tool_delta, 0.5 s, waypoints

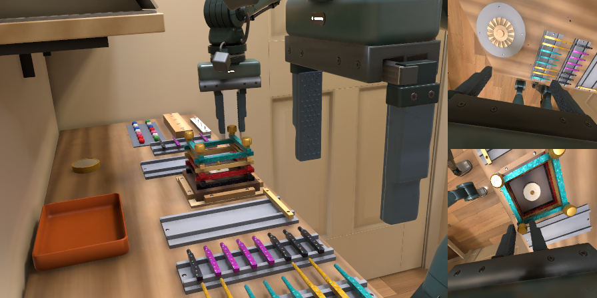R 2 225 806, 0 100 0, -100 0 -10, 26. L 82 120 298, 0 100 0, -28 0 96, 110. Base. Camera 322, -2 32 95, 100 6 0

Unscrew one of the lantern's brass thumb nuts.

R499500500500500638500 L500500500 B500500500
